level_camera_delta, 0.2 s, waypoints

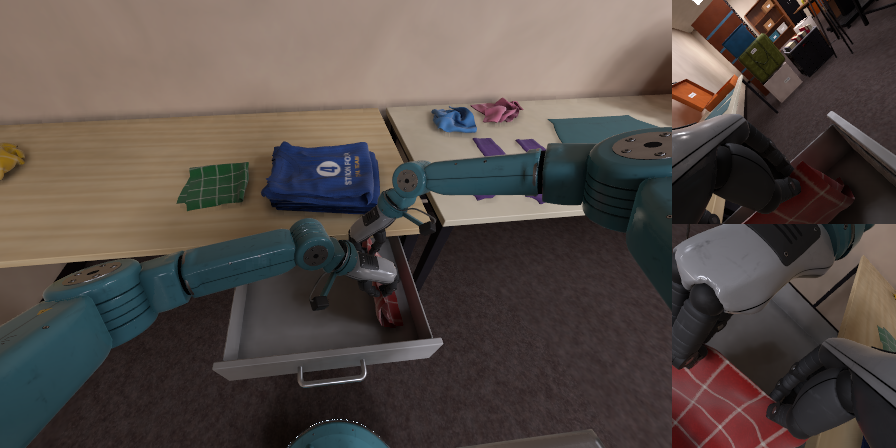R 82 517 363, 16 99 2, -98 17 -10, 0, tips 16 42 123, 21 55 125, 5 55 124. L 94 517 256, 17 99 2, -98 17 -10, 0, tips 16 -43 123, 18 -58 125, 4 -55 124. Base. Head -6 49. Camera 1329, 0 75 66, 100 0 0

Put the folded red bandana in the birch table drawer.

R485510498501500499500t502522490i499483493m500493497 L485510498500500499500t503478490i502518493m500506497 B500500500
